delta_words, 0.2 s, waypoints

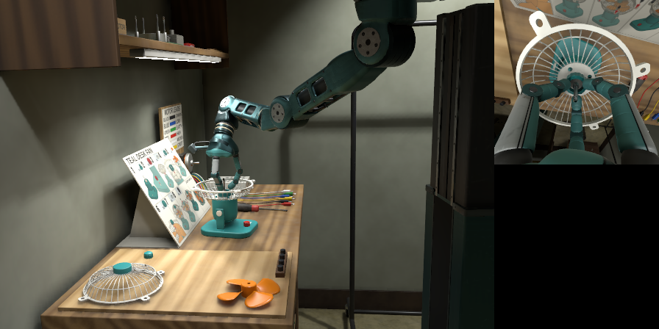R -84 347 1479, 0 100 0, 44 0 90, 24, tips 0 -20 152, 18 10 153, -17 10 152. Base. Camera 495, -1 19 98, 100 3 0

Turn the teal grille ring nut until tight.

R down 9 cw 4 close 1t500500501i500500501m500500500
